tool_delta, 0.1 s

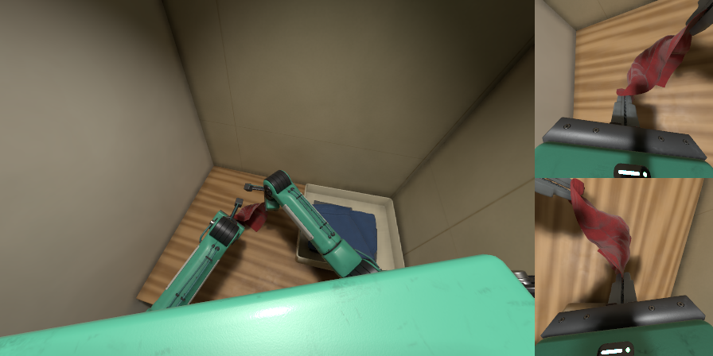R -1 728 434, -16 96 21, -8 -22 97, 2. L -145 741 365, -8 81 57, 81 39 -44, 2. Base. Head -9 52. Camera 905, 0 79 62, 100 0 0

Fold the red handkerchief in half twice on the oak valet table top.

R492494479495500495503 L508500478497500517498 B500500500 E501501
